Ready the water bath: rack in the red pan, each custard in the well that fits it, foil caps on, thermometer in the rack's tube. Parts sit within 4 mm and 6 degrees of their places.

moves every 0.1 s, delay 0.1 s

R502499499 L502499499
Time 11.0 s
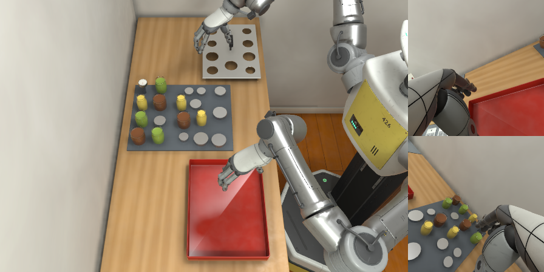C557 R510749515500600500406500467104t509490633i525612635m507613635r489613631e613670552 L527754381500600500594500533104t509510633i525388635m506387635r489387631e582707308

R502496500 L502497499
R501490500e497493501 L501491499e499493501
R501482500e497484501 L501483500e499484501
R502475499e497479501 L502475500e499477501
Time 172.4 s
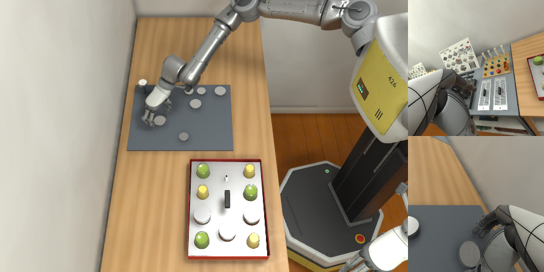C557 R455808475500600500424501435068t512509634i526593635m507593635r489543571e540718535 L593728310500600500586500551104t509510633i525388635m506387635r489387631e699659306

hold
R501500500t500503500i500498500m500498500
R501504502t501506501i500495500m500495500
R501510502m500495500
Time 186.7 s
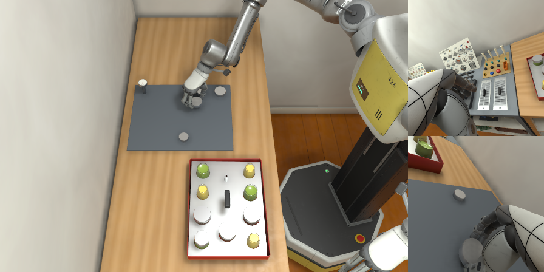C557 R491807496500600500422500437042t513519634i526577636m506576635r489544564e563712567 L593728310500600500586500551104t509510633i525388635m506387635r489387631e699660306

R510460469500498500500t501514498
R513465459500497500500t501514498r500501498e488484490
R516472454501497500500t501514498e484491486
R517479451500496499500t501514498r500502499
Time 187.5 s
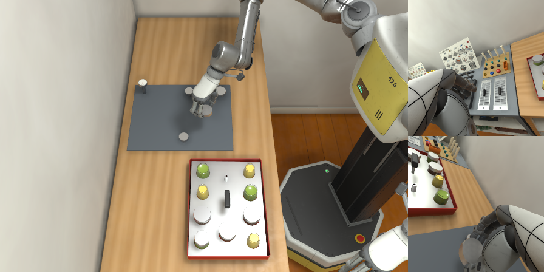C557 R502785464500600500427500432042t513519634i526577636m506577635r489547560e554705558 L593728310500600500586500551104t509510633i525388635m506387635r489387631e699659306

R523496449499495500500t501514498e477511469
R524498450500495500500t501514498e477512466
R524498450500495500500t501514498e478514463
R525500450500496500500t501514498e479517460
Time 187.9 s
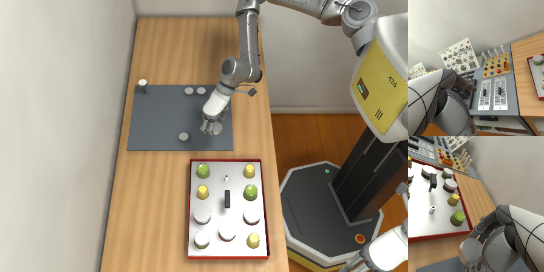C557 R511783443500600500432500427042t513519634i526577636m506577635r489547560e545710546 L593728310500600500586500551104t509510633i525388635m506387635r489387631e699659306

R526499451499496500500t501514498e481515459
R527500452499495500500t501514498
R528501452500495500500t501514498
R528502453500496500500t501514498
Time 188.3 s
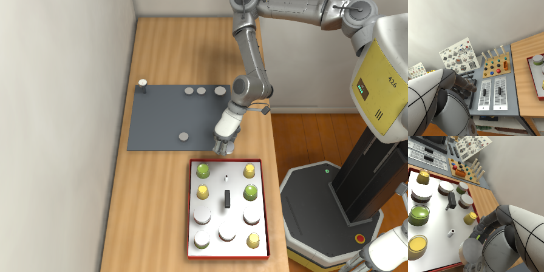C557 R521783422500600500436500423042t513518634i526577636m506577635r489547560e537716530 L593728310500600500586500551104t509510633i525388635m506387635r489387631e699659306

R529502453499496501500t501514498e489513452
R529504455499497501500t501514498e492513453
R529506458500497500500t501514498
R525509466t501514498
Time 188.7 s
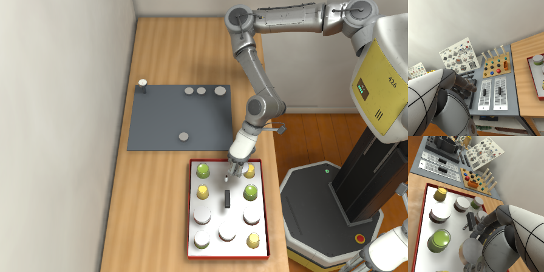C557 R531784405500600500440500420042t513518634i526577636m506577635r489547560e533722510 L594728310500600500586500551104t509510633i525388635m506387635r489387631e699659306

R519511475499498500500t501514498
R511513487t501514498
R505513496t501514498
R501508501t501514498
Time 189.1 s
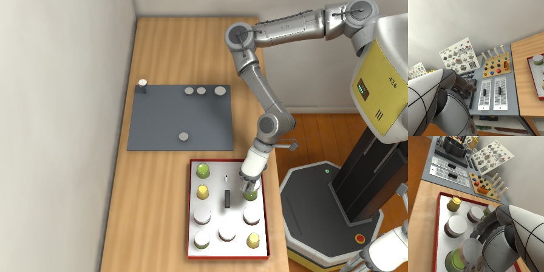C557 R540789391500600500443500418042t513518634i526577636m506577635r489547560e533729498 L594729309500600500586500551104t509510633i525388635m506387635r489387631e699659306

R500503502t501514498
Rt501514498
R501499501t501514498
Rt501514498
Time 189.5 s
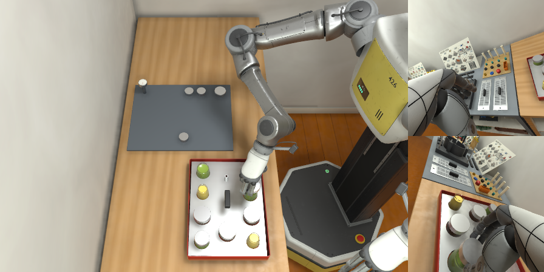C557 R540792391500600500443500418042t513518634i526577636m506577635r489547560e533731498 L594728310500600500586500551104t509510633i525388635m506387635r489387631e699659306

Rt501514498
R501499502t501514498
Rt501514498
R501499502t501514498
Rt501514498
Rt501514498
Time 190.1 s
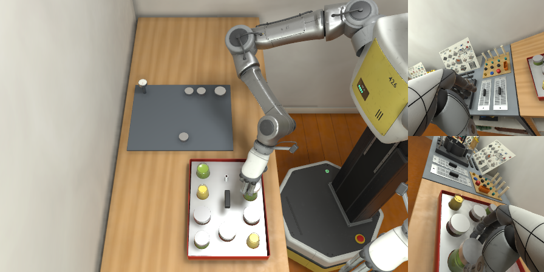C557 R540792391500600500443500418042t513518634i526577636m506577635r489547560e533731498 L594728310500600500586500551104t509510633i525388635m506387635r489387631e699659306

Rt501514498
R500502501t501514498
R499508502t501514498
R499512502t501514498
R499512502t501514498
R500510501t501514498
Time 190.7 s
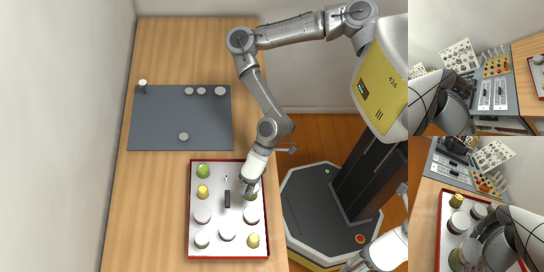C557 R540794391500600500443500418042t513518634i526577636m506577635r489547560e534733499 L594728310500600500586500551104t509510633i525388635m506387635r489387631e699659306

R501508501t501514498
R501506501t501514498
R501506501t501514498e500501497
R500506501t501514498e500500497
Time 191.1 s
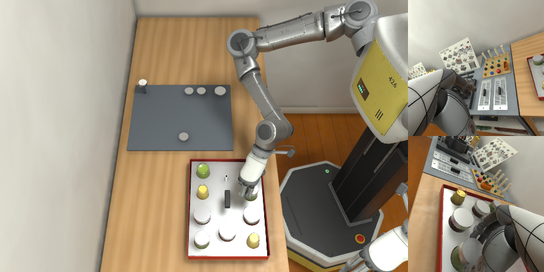C557 R540798391500600500443500418042t513518634i526577636m506577635r489547560e535735499 L594728310500600500586500551104t509510633i525388635m506387635r489387631e699659306

R500506501t501514498e501503498
R501505501500500500500t501514498
Rt501514498
Rt501514498
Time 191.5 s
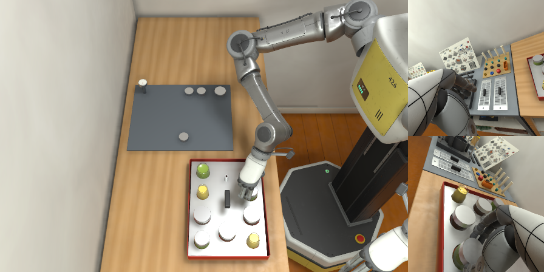C557 R540801391500600500443500418042t513518634i526577636m506577635r489547560e535736498 L594728310500600500586500551104t509510633i525388635m506387635r489387631e699659306

Rt501514498
Rt500514498
Rt500507499i499496499m500496499
R501499501t500501500i500500501m500499500
Rt500499500i500501500m500501500
Ri500501500
Rm500501500
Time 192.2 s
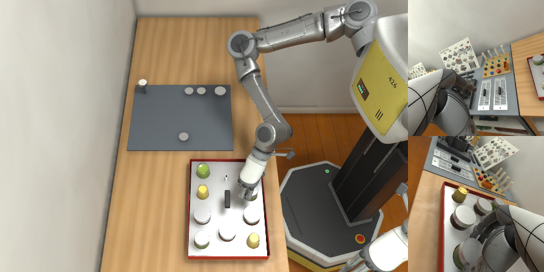C557 R540801391500600500443500418045t513517634i526578636m506577635r489547560e535736498 L594728310500600500586500551104t509510633i525388635m506387635r489387631e699659306

Rt500499500i500501500m500501500
Rt499496500i500506500m500506500
Rt499492500i500511500m500511500r500498505
R500494502t499491500i500512500m500512500
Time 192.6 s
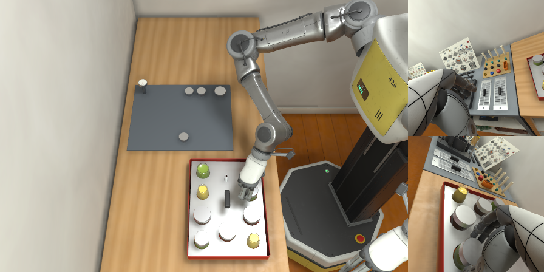C557 R540801391500600500443500418049t513515634i526580636m506580635r489547560e535736498 L594728310500600500586500551104t509510633i525388635m506387635r489387631e699659306

R499486502t499495500r500499506
R493481508500501500500t500499500r500499506
R481482518t500502500r500499505
R470486530500502500500
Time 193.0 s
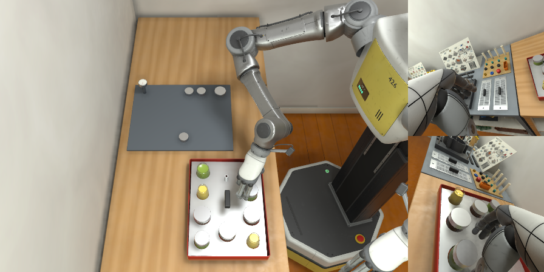C557 R538796393500600500442500418068t512508634i526592636m507592635r489544569e534733500 L594728309500600500586500551104t509510633i525388635m506387635r489387631e699659306

R463490538500503500500r500499502e499479536
R462493543500504500500e502480539
R462495545500504500500e505482541
R465497547500504500500e508485541
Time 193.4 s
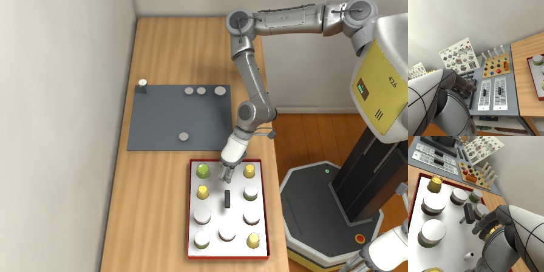C557 R523792408500600500439500421067t512509634i526592636m506592635r489543571e534725514 L593728310500600500586500551104t509510633i525388635m506387635r489387631e699659306

R468497549500504500500e510485540
R471497551500505500500e512484540
R474498553500505500500e514484539
R479499555500505500500e516484538
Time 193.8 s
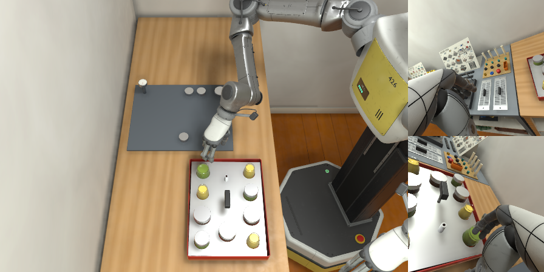C557 R509791428500600500434500425067t512509634i526592636m506592635r489543571e538719531 L594728310500600500586500551104t509510633i525388635m506387635r489387631e699659306

R483499557500505500500e519486538
R487499558501505500500e522488538
R491499558501505500500e524487537
R497501558500505500500e526485536
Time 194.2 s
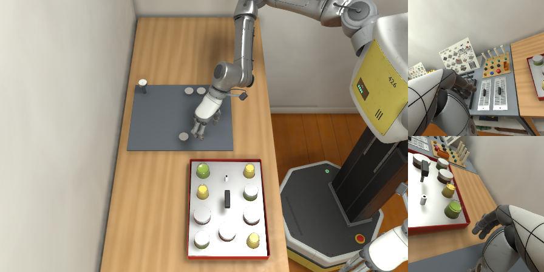C557 R502791451500600500429500430067t512509634i526592636m506592635r489543571e546713547 L594728310500600500586500551104t509510633i525388635m506387635r489387631e699659306

R501501559500505500500
R505502559500505500500
R509503558500504500500
R513505558500504500500
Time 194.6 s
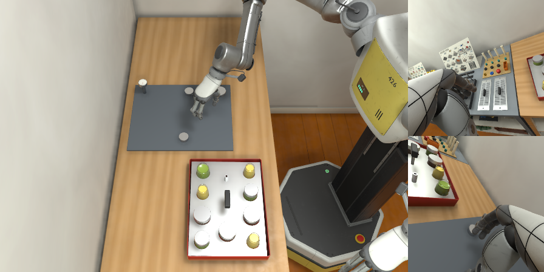C557 R503792475500600500424500435067t512509634i526592636m506592635r489543571e558707563 L593728310500600500586500551104t509510633i525388635m506387635r489387631e699659306

R516506557500504500500
R519508554500504500500
R522512553501504499500
R522518549501503499500
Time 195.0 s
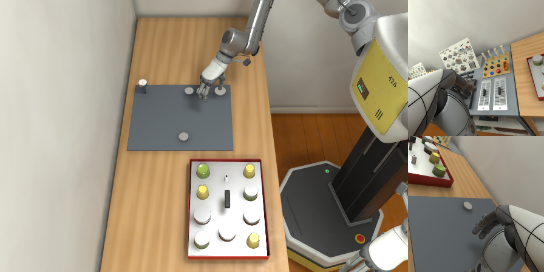C557 R510795498500600500421499439067t512509634i526592636m506592635r489543571e574702575 L594728310500600500586500551104t509510633i525388635m506387635r489387631e699659306

R521524543500503500500
R518527532
R511525518
R504518506
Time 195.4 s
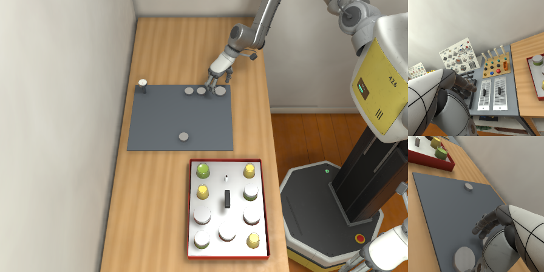C557 R517805514500600500419500442067t512509634i526592636m506592635r489543572e585702581 L594728310500600500586500551104t509510633i525388635m506387635r489387631e699659306

R501509500
hold
hold
hold
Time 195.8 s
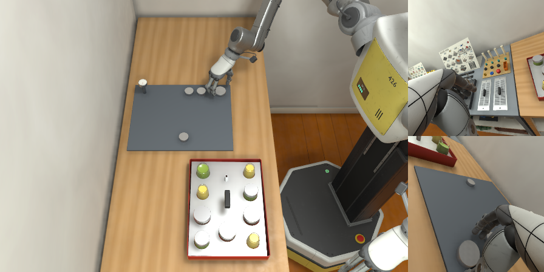C557 R518808515500600500419500442067t512509634i526592636m506592635r489543572e586706581 L593728310500600500586500551104t509510633i525388635m506387635r489387631e699659306

hold
hold
R501499499
hold
R501499499
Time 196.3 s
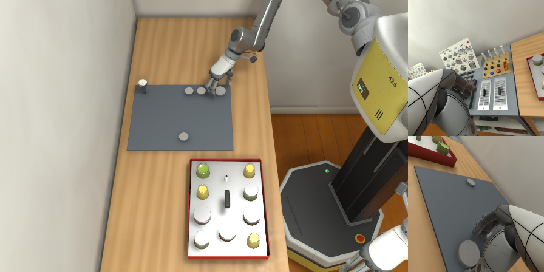C557 R518808514500600500419500442067t512509634i526592636m506592635r489543572e586706581 L593728310500600500586500551104t509510633i525388635m506387635r489387631e699659306

hold
hold
R500505500t500501500m500498500
R500511501t501505500i500497500m500495500
R500513501
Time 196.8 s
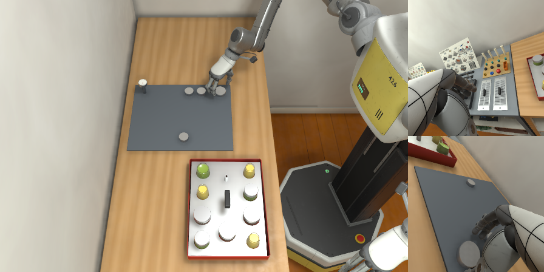C557 R518809514500600500419500442066t512510634i526592636m506591635r489543571e586707581 L594728310500600500586500551104t509510633i525388635m506387635r489387631e699659306

R501510501t501504500i500497500m500495500
R501505500t501504500i500496500m500495500
Rt501504500i500496500m500495500
Rt501504500i500496500m500495500
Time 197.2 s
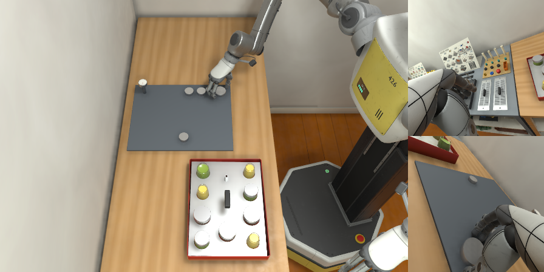C557 R517813514500600500419500441056t513515634i526588636m506585635r489543572e585710581 L593728310500600500586500551104t509510633i525388635m506387635r489387631e699659306

Rt501504500i500495500m500495500
Rt501504500i500494499m500495500
Rt500499500m501500500
Ri500494500
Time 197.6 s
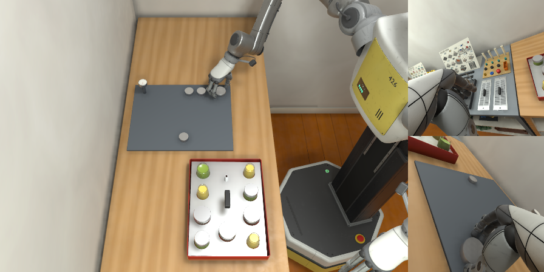C557 R517813514500600500419500442048t513518634i526585636m506580636r489543572e585711581 L594728310500600500586500551104t509510633i525388635m506387635r489387631e699659306

hold
Ri500495500
Ri500494500
Rt500502500i499498500m499499500
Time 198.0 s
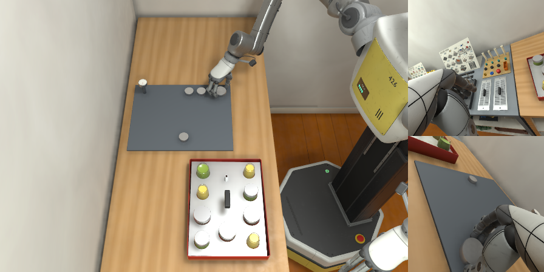C557 R517813514500600500419500442047t513517634i526578636m507580635r489543572e585711581 L593728310500600500586500551104t509510633i525388635m506387635r489387631e699659306

R502499500t501508499i499498499m499497499r500500499
R501493500t501513499i499496499m500495499r500500497
R500484500t501514498i499493498m500494498
R498471497t501512499r500500497e494473499
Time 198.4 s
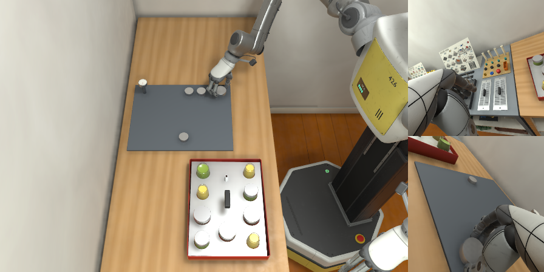C557 R517812514500600500419500442044t513519634i526578635m507579635r489543570e586710581 L593728310500600500586500551104t509510633i525388635m506387635r489387631e699659306

R495462491t501513498i499491499m500493499r500500497e493467497
R487457482500499500500t501513498m500494499r500500497e488469494
R481459474500498499500t501514498r500500497e482477490
R475463465500498500500t501514498r500501497
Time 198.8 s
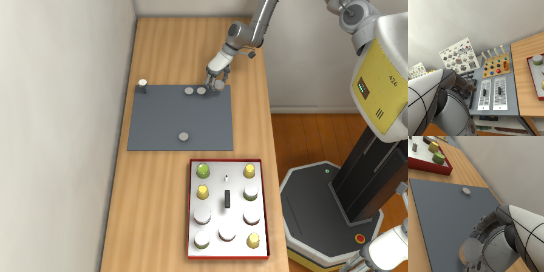C557 R513797509500600500419500441043t513519634i526577636m507578635r489543566e583699580 L594728310500600500586500551104t509510633i525388635m506387635r489387631e699659306

R473471459500497500500t501514497r500501497
R474479455500497500500t500514497r500501497
R475484453500497500500t500514498
R477489450500496500500t500514498i499492498r500501498
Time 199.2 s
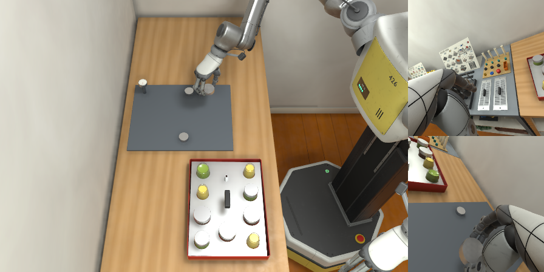C557 R502786492501600500422500438043t513519634i526577636m507578635r489544562e571696573 L593728310500600500586500551104t509510633i525388635m506387635r489387631e699658306

R480491447500496501500t500514498
R483494446500496501500t500514498r500502499
R487497446500496501500t500514498e466510465
R490498444500496501500t500514498
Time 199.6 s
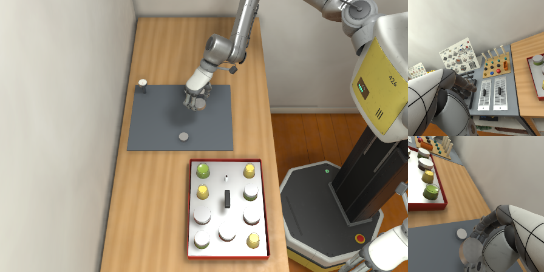C557 R494783471501600500425500434043t513519634i526577636m507578635r489546560e557700561 L593728310500600500586500551104t509510633i525388635m506387635r489387631e699658306

R494499444500496501500t500514498
R498499444500496501500t500514498
R502500444500496501500t500514498
R505501444500496500500t500514498e477511458
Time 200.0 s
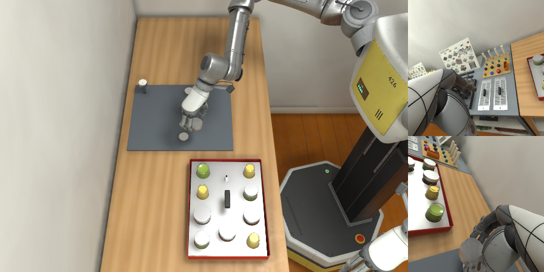C557 R491783447500600500429501429043t513519634i526577636m507578635r489547560e544704545 L593728310500600500586500551104t509510633i525388635m506387635r489387631e699659306

R508502445500496500500t500514498e479512456
R511504446499497501500t500514498e483512459
R513506450499498501500t500514498e486514460
R513509458499498501500t500514498e490516465
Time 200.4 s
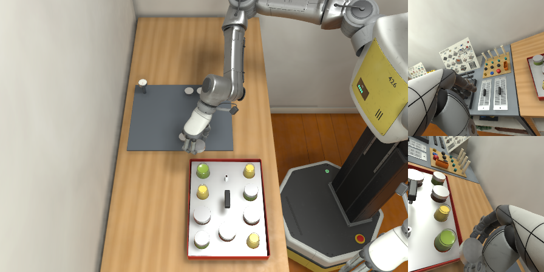C557 R495785424501600500433501426043t513519634i526577636m507578635r489547560e536709528 L593729310500600500586500551104t509510633i525388635m506387635r489387631e699659306

R510510469t500514498e494517473
R507513484500499500500t500514498
R503514495t500514498
R501509501t500514498
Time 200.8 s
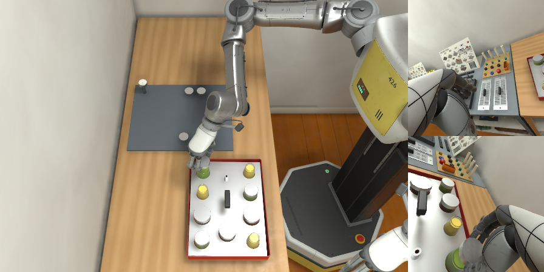C557 R498790413500600501434501425043t513519634i526577636m507578635r489547560e533715517 L594729309500600500586500551104t509510633i525388635m506387635r489387631e699659306

Rt500514498
R501499501499500501500t500514498
Rt500514498
Rt500514498
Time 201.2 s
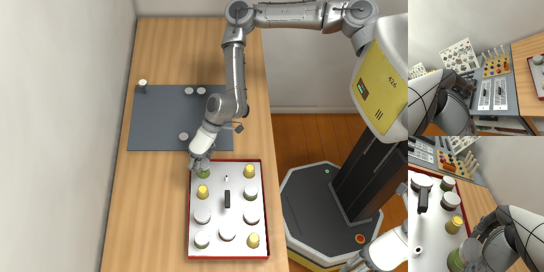C557 R498792413500600500434500425043t513519634i526577636m507578635r489547560e533717516 L594728310500600500586500551104t509510633i525388635m506387635r489387631e699659306

Rt500514498
Rt500514498
R501499502t500514498i499493499
R501499503t500514498
Rt499514498
Rt499514498
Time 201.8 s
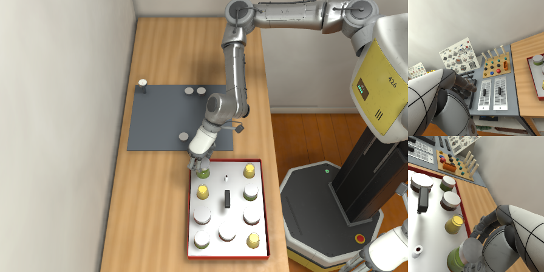C557 R498792413500600500434500425043t513519634i526578636m507578635r489547560e533717517 L594728310500600500586500551104t509510633i525388635m506387635r489387631e699659306

Rt499514498
Rt499514498
R500503500t499514498
R500508499t499514498
R500511500t499514498
R501512501t499514498
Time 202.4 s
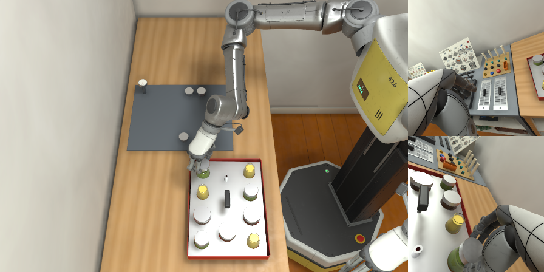C557 R498794413500600500434500425043t513519634i526578636m507578635r489547560e533718516 L594728310500600500586500551104t509510633i525388635m506387635r489387631e699659306

R501510501t499514497
R501508501t499514497
R500506501t499513498
R500506501t499513498
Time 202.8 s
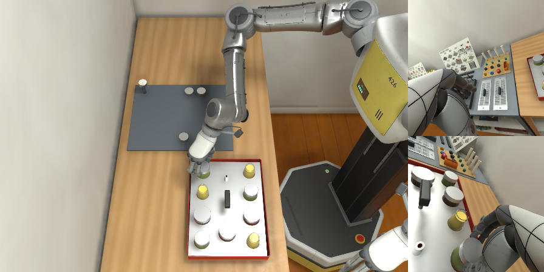C557 R498798413500600500434500425043t513519634i526578636m507578635r489547560e534722516 L594728310500600500586500551104t509510633i525388635m506387635r489387631e699659306

R500506501t499513498
R501506501t499514498
R501504501t499514498
R501502501t499514498
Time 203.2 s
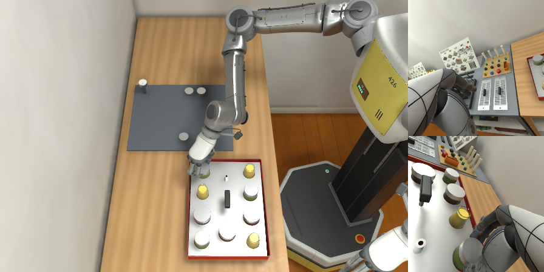C557 R498801413500600500434500425043t513519634i526577636m507578635r489547560e534724515 L594728310500600500586500551104t509510633i525388635m506387635r489387631e699659306

Rt499514498
Rt499514498
Rt499514498
Rt499511499i500494499m500496499
Rt500504500i500498500m500498500
R501499502t500500499i500501500m500501500
Rt500500499
Rt500499500i500501500m500501500
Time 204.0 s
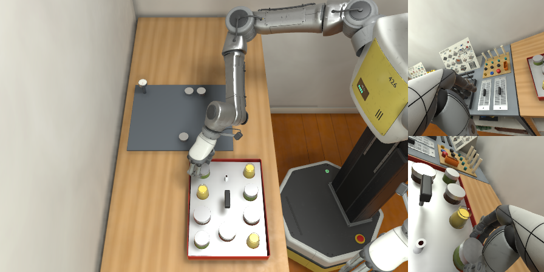C557 R498801413500600500434500425044t513518634i526578636m507578635r489547560e534725515 L594728310500600500586500551104t509510633i525388635m506387635r489387631e699659306

Ri500501500m500501500
Rt500498500i500503500m500503500
Rt499495500i499507500m500507500r500499503
R500498501i499508500m500507500r500498506
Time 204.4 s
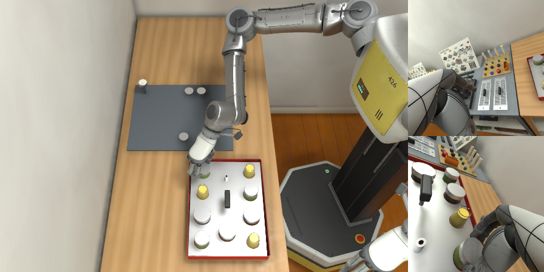C557 R498801413500600500434500425048t513517634i526580636m507580635r489547560e534724515 L594728310500600500586500551104t509510633i525388635m506387635r489387631e699659306

R500492501t500498500r500497507
R500485503t500501500r500498507
R496484513
R491488525500501500500r500500503e501485516
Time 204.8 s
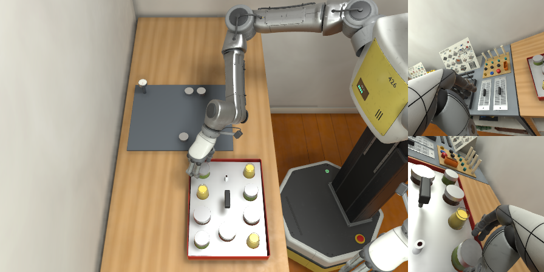C557 R498799413500600500434500425059t512513634i525588636m507587635r489544567e534723516 L593728310500600500586500551104t509510633i525388635m506387635r489387631e699659306

R485492538500503500500e504484524
R481495546500503500500
R480498550500504499500
R480501551500504499500
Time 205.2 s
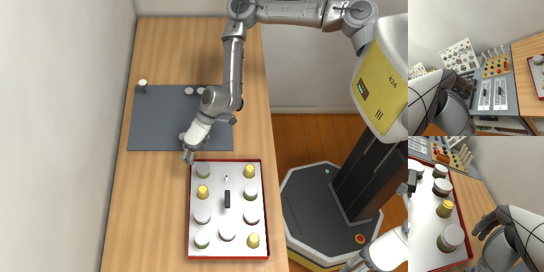C557 R493795424499600500432500426058t513514634i525588636m507587635r489543571e536717526 L594728310500600500586500551104t509510633i525388635m506387635r489387631e699659306

R480504550500504500500
R481509548500503500500
R484518541500502500500e508501515
R488527531500502500500e506509508
